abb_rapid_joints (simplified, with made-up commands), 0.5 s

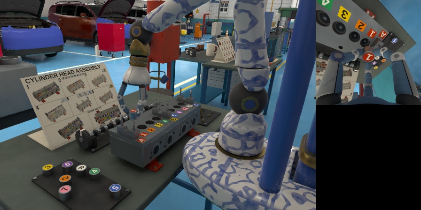R joints -21 3 -1 121 11 53 -80, 378 161 204, -1 16 -99, -8 98 16, 29, tips 0 -23 146, 20 11 146, -20 11 146. Torso joints 511. Base. Camera -86 712 507, 52 -77 -37, -82 -57 2
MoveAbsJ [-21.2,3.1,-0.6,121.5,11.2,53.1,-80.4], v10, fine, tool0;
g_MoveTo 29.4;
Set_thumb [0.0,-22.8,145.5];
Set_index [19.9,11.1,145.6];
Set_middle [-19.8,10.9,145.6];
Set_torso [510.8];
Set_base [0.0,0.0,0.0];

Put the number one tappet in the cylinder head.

MoveAbsJ [-21.1,4.5,-0.7,124.0,12.0,48.9,-77.8], v50, fine, tool0;
g_MoveTo 15.0;
Set_thumb [0.0,-10.7,140.2];
Set_index [3.4,2.2,137.3];
Set_middle [-3.3,2.0,137.3];
